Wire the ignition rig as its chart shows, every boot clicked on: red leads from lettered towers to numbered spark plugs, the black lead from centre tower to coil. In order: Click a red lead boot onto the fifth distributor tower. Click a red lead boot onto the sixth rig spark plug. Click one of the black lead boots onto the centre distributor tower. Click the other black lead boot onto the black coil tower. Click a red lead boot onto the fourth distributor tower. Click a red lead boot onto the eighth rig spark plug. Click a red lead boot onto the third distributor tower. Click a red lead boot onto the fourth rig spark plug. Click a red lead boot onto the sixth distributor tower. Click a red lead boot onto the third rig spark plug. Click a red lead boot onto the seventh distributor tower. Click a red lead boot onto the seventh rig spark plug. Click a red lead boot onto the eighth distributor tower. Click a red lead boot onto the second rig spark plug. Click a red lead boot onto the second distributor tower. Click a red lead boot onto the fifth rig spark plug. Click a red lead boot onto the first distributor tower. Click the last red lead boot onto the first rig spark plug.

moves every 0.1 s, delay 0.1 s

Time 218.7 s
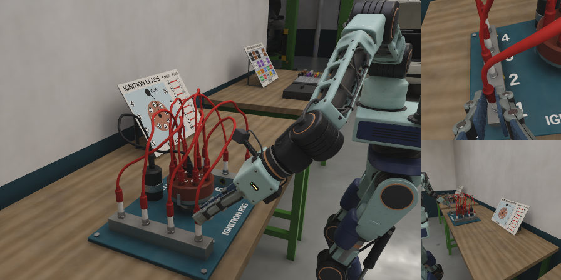C521 R498600399432569523533501594015e590507444

R499508501
R499506501
R499503501
R499500501
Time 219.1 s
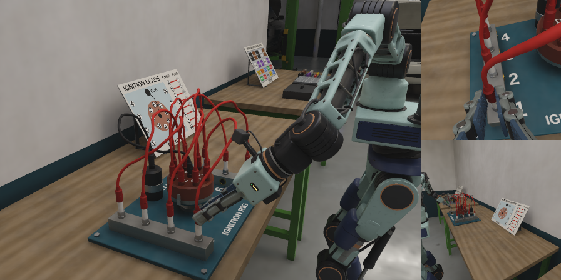C521 R498600399432570523533500595015e590507444

hold
hold
R499499501
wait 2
R499499501500500500514
R499499501500500500509
hold
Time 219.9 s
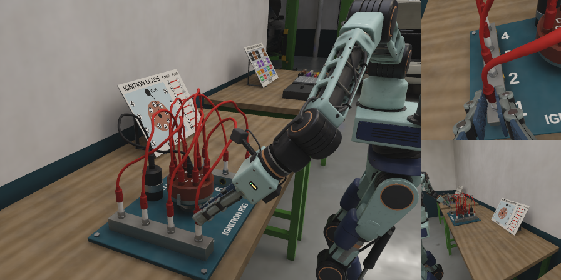C521 R498600399433571523532500595015e589506445

hold
hold
hold
hold
hold
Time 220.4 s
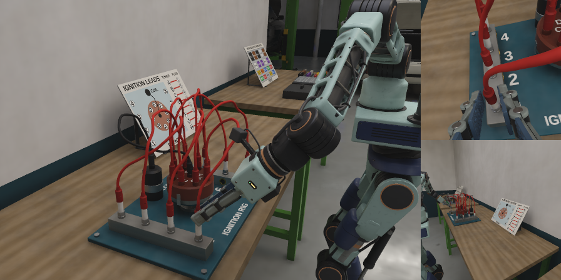C521 R498600399433571523532500595024e589506445

R502498499
R504496498
R507493497
R511488496
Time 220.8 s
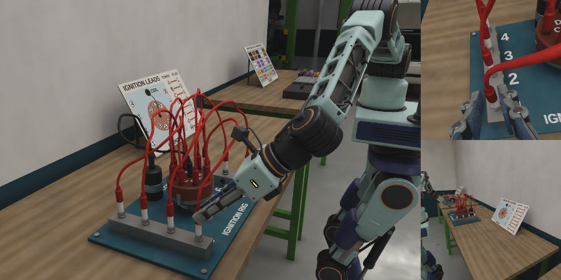C521 R499599399433571523532500595024e590505445

R516480495500500499500
R521471494500500497500
R523461493499501495500
R523453493498501493500
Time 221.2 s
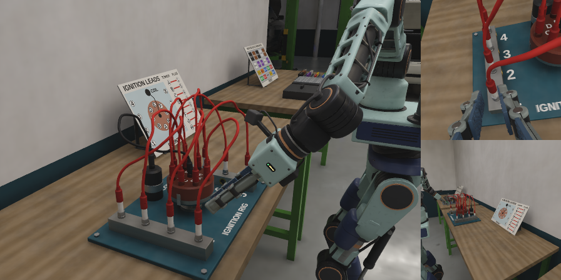C521 R506589396435573522532500595024e593498446

R523446492497500492540
R521443493497500490540
R519445494497500489540
R516448495497500489540
